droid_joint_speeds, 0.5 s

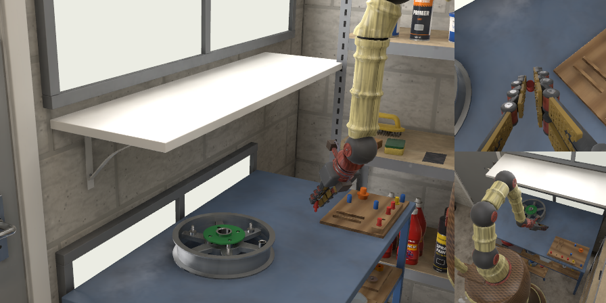R joints 0 31 50 98 -135 41 -1, 560 -124 122, 48 -46 -75, -69 -72 0, 11. Torso joints 410. Base. Camera 172 1495 819, 36 -87 -32, -92 -39 2

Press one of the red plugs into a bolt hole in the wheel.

[-0.26, 0.25, -0.31, -0.26, 0.46, -0.18, -0.44, 0.95, 0.000, 0.000, 0.000, 0.000]
